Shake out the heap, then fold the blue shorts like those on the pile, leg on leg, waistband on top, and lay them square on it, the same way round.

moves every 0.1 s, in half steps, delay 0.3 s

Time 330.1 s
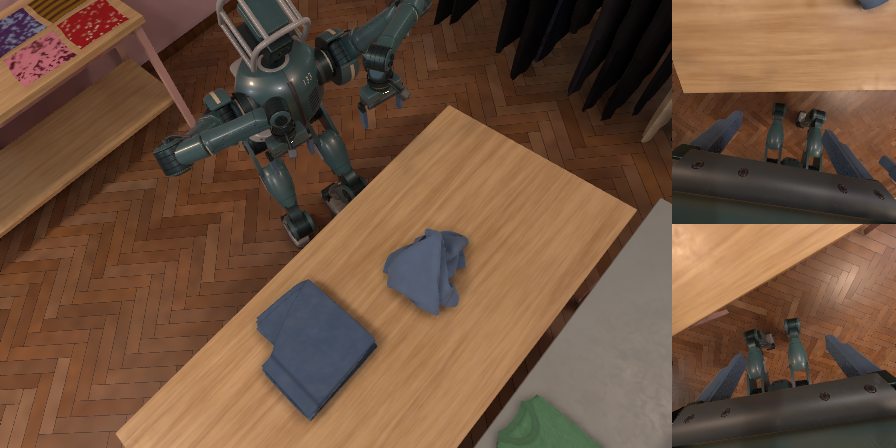C560 R429776460501600500416501446110e358734439 L496764487500600500416500445110e523723556

hold
B503499502
B513497507
B525494514
B537491521
B547489526
B554488530
B558487533
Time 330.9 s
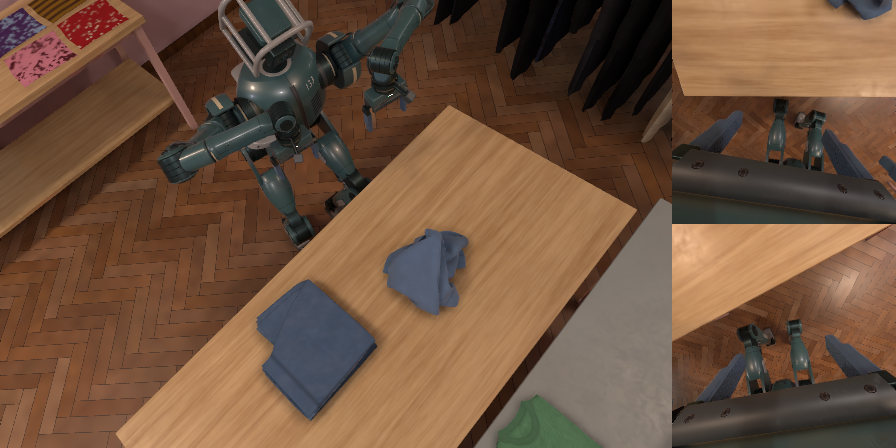C560 R434776453501600500417501444110e362734432 L500764482500600500418500443110e524723553

B560487534
B559487534
B556488532
B550489528
B541491523
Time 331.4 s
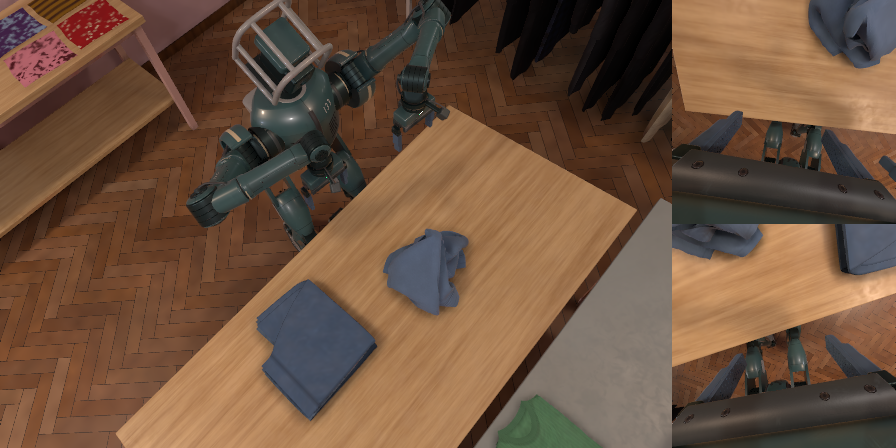C560 R457776427501600500425501434110e387734399 L519764464500600500426500433110e534723538

B531493518
B519495512
B507498505
hold
hold
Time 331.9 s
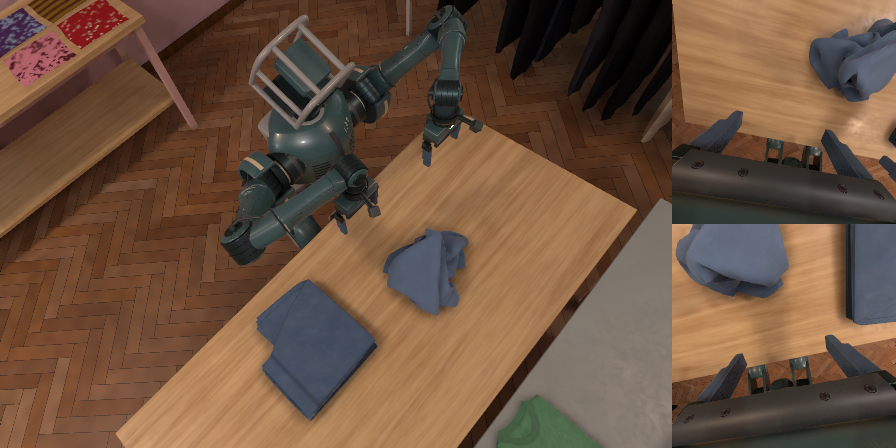C560 R477776409500600500431501427110e412734373 L535765452500600500432500427110e544723526

hold
hold
hold
hold
L504506491
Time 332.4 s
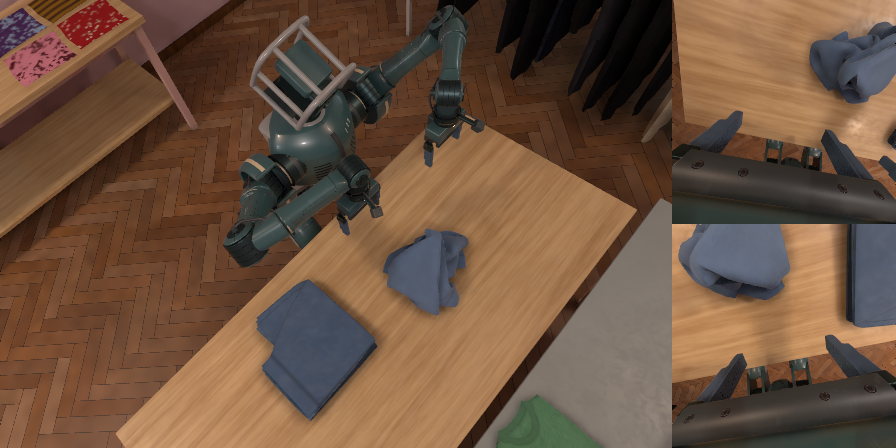C560 R477776409501600500431501427110e413734371 L536764452500600500432500426110e544723525

L507512478498500499500
L511520464498500496500
L516526453496500495500
L518534443494500494500
L519538436494502494500e500506455
L521538435494502494500e500506452
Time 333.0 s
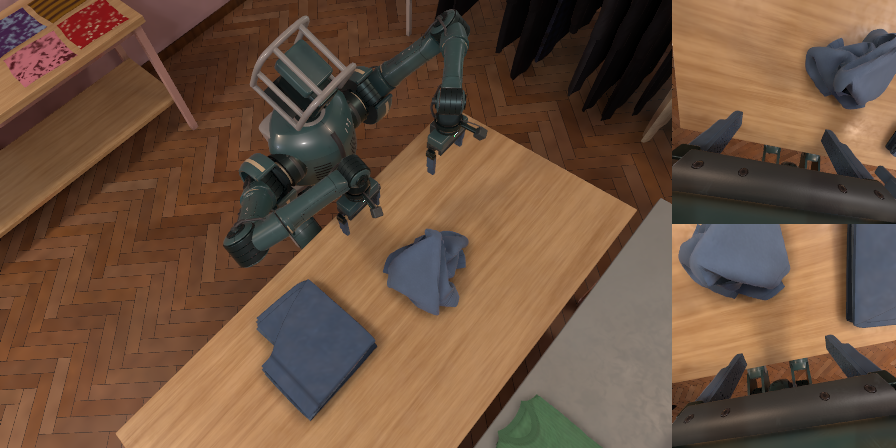C560 R477776409501600500431501427110e413734371 L538768446502600499432501426110e545724521

L521536435492500495500e501510451
L521536435492500495500e501514451
L522538436494500494500e497516448
L523538434494500494500e497518448
L522538433493500493500e496520447
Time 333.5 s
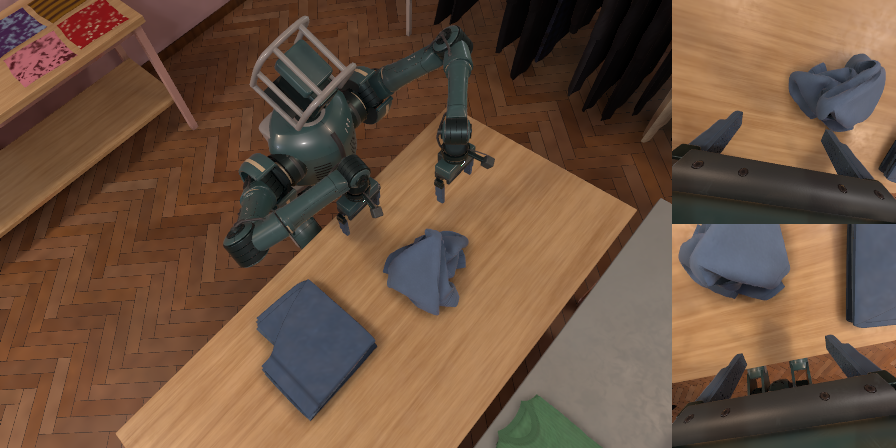C560 R477776409501600500431501427110e413734371 L543778428507600493432500427110e545726508

L521538435493500493500e495522449
L521536435494502494500e493524448
L522536433494502494500
L522536436493500493500
L518534443494500494500
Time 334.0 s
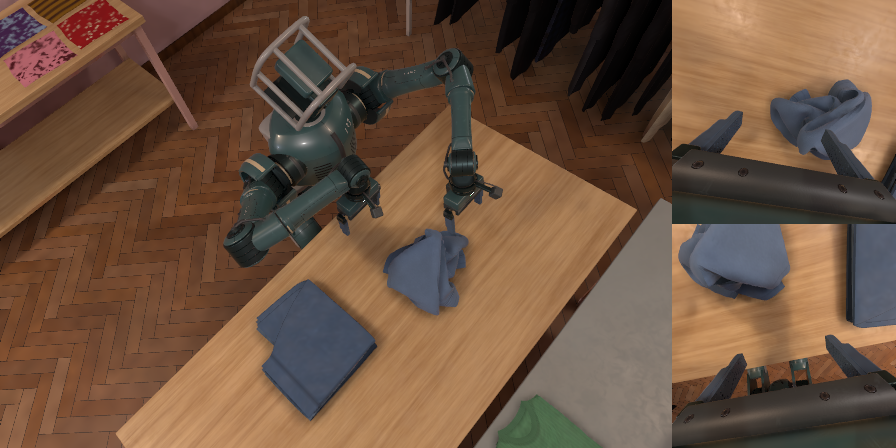C560 R477776409501600500431501427110e413734371 L549789410513598488432500427110e544731493

L515528450493500496500
L513522461495500497500
L509514475498500496500
L503506488
L500500496498500499500
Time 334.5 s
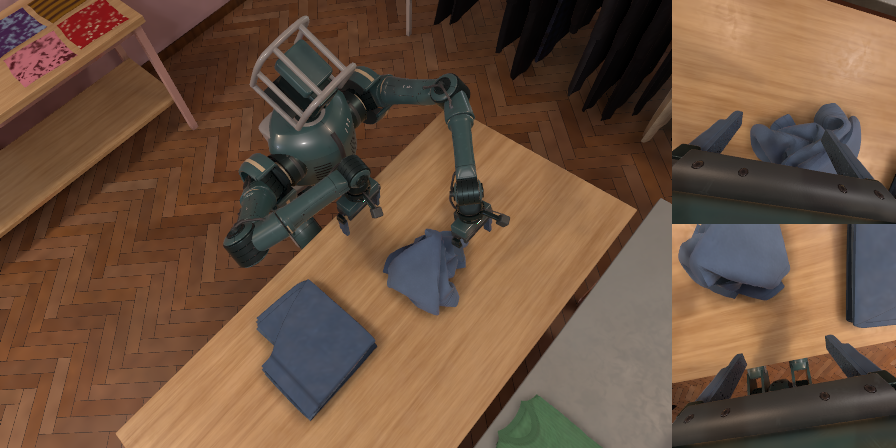C560 R477776409501600500431501427110e413734371 L555798394518597483431500427110e541740479

hold
hold
L499506502502498501460
L499512502502494504460
L496518502503490507460
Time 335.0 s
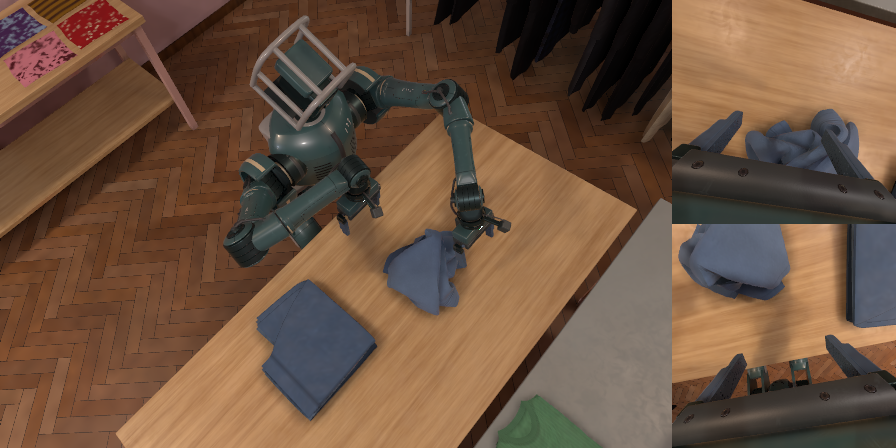C560 R477776409501600500431501427110e413734371 L555799391519597482431500427110e540742476

L493524503503488507460
L493530503505486508460
L492534505506482509500
L492536505506482509500
L492534505506482509500
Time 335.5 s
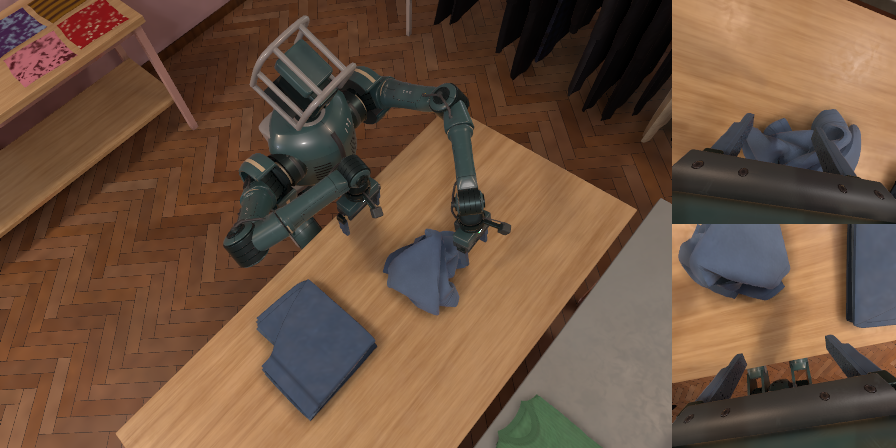C560 R477776409501600500431501427110e413734371 L554804392516598486437499422076e540744475

L492534505505482510500
L491534503505482510500
L491534503505482510500
L491534503506482509500
L492532505505484508500
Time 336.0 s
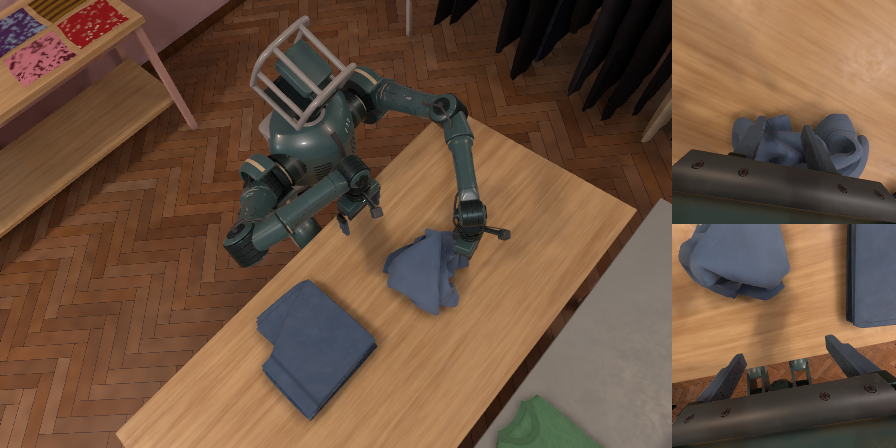C560 R477776409501600500431501427110e413734371 L552813393508599494452498412050e540749471

L493526503503488507500
L496518502503490507500
L497512501502492504500
L497508501
hold
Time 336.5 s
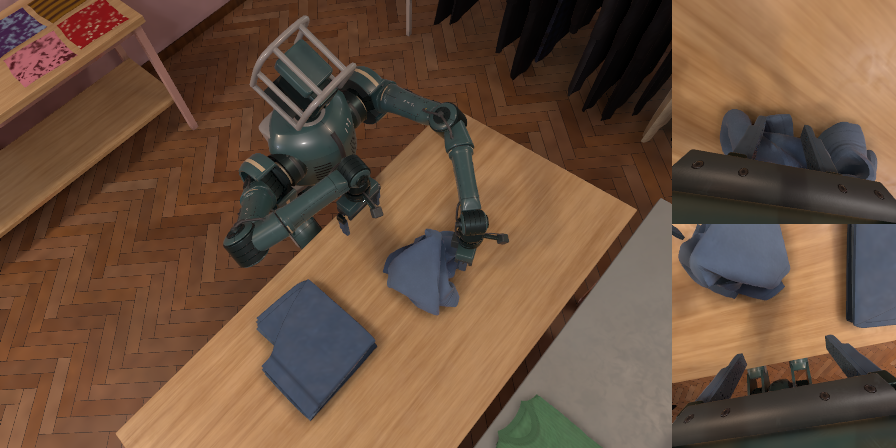C560 R477776409501600500431501427110e413734371 L550822394501600499466499406050e540755469

hold
hold
L499500502500500500496e497492498
L496504502
L492506505
L494506506
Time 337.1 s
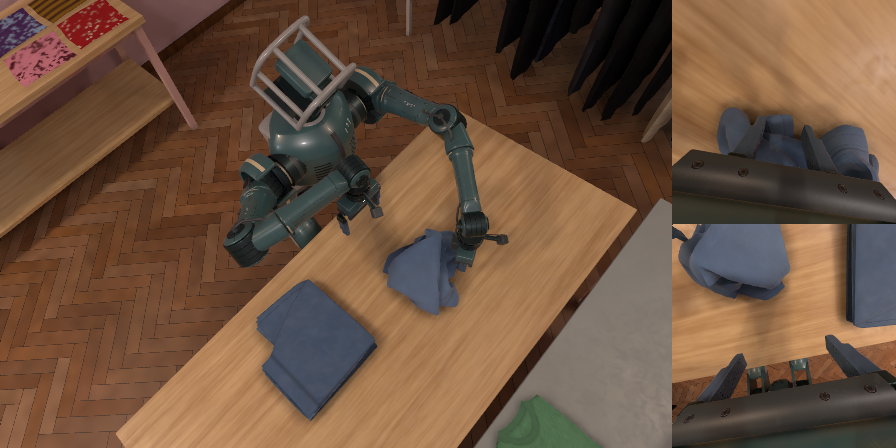C560 R477776409501600500431501427110e413734371 L550823394500600500468500405050e540756468

L496506507
L494508506
L495510504502500501500
L498510503
L499510502
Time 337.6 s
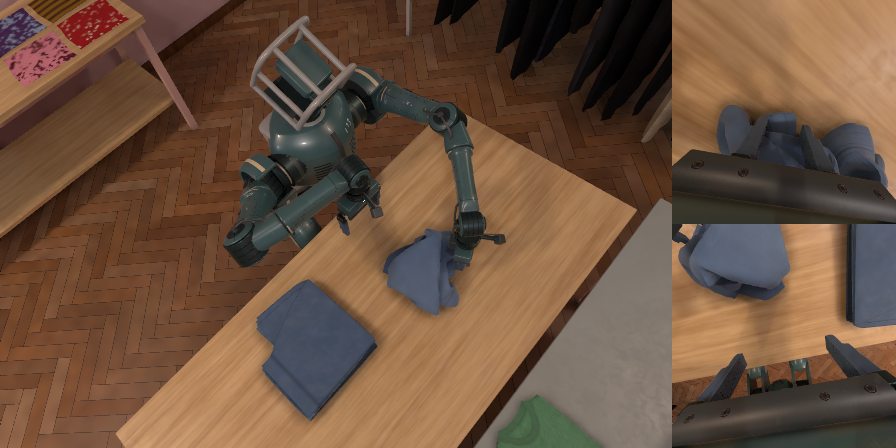C560 R477776409501600500431501427110e413734371 L548825396500600500468500405046e540755469

L500510500
L500512500
L500512500
L500512500
L500512500
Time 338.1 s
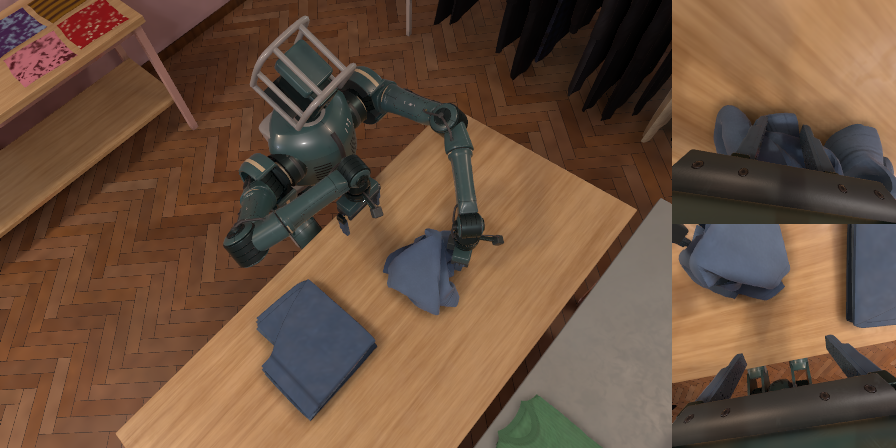C560 R477776409501600500431501427110e413734371 L547827396500600500468500405046e541756469

L500512500
L500510500
L500500500
hold
hold
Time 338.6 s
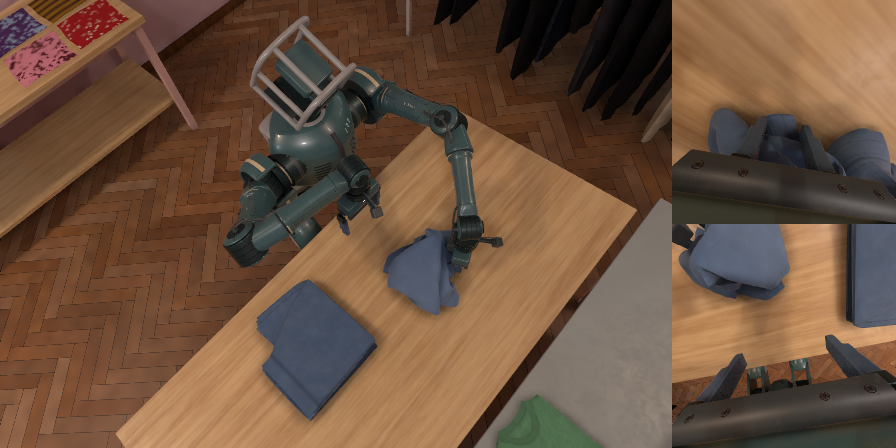C560 R477776409501600500431501427110e413734371 L548830396500600500468500405046e541758469

hold
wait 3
L500502500500500500494
L497502501
L497504501
L500504500
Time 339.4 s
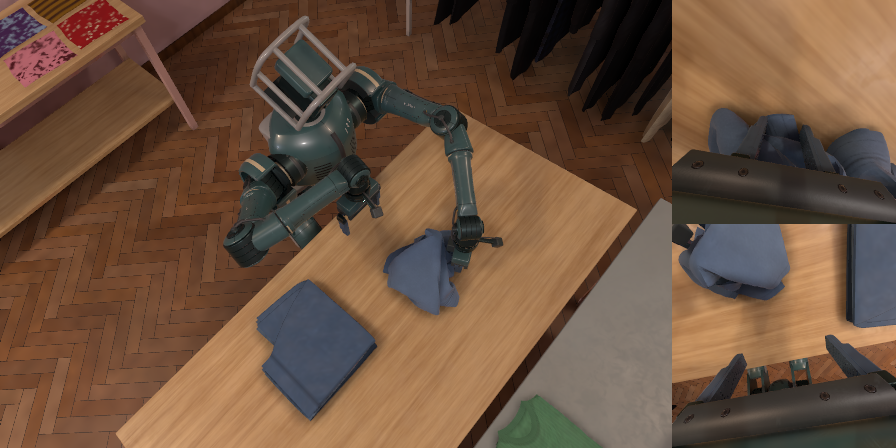C560 R477776409501600500431501427110e413734371 L548830396500600501468500405045e541758469

L500506500500500500496
hold
L500506500499500502496
hold
L498508499498500499497
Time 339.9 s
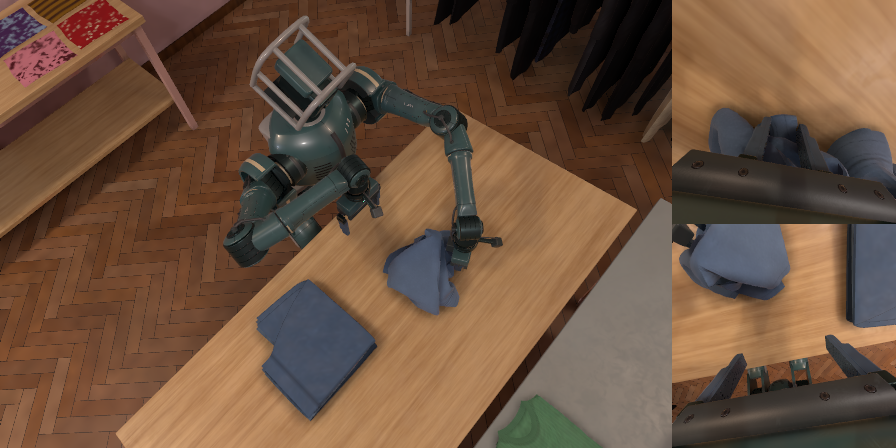C560 R477776409501600500431501427110e413734371 L547830396500600501468501405036e541758469

hold
L499506497500500500497
hold
L500508500499500502495
hold
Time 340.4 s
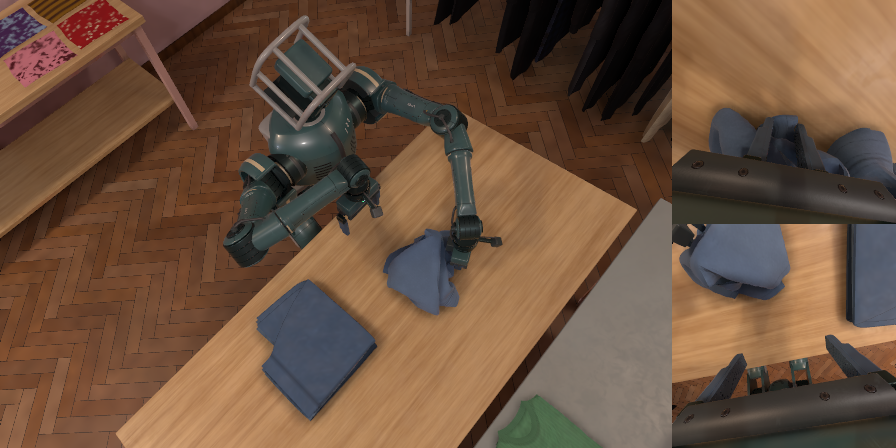C560 R477776409501600500431501427110e413734371 L547830396500600500468500405028e541757469

L500506500500500500494
hold
L500508500500500500496
hold
L499508502502500501494
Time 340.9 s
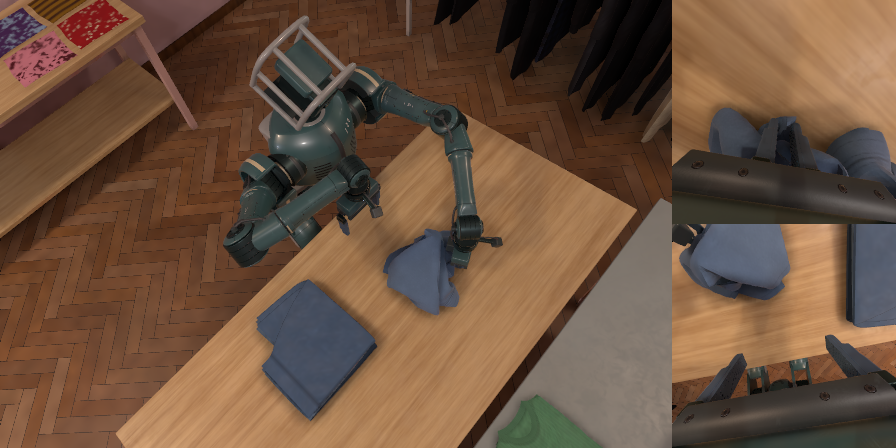C560 R477776409501600500431501427110e413734371 L547830396500600500468500405018e541758469

hold
L499508502500500500497
hold
hold
hold
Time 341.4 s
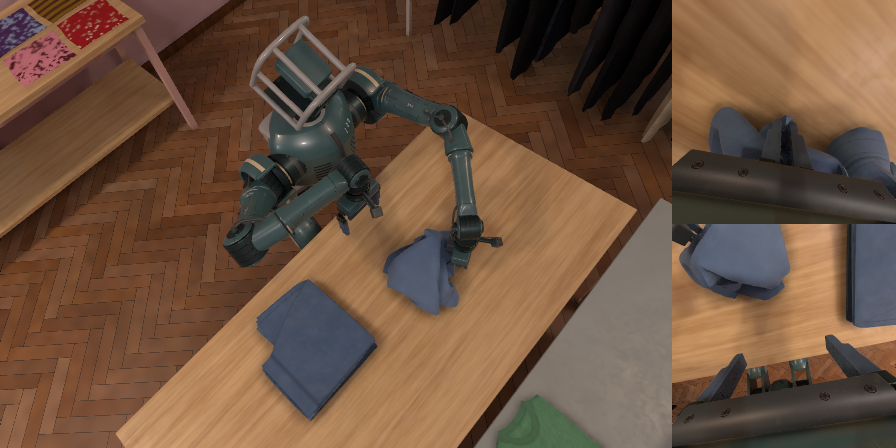C560 R477776409501600500431501427110e413734371 L547830396500600500468500405006e541758469

L502508501
L502508501502500501490
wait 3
L499506502
hold
L502508501
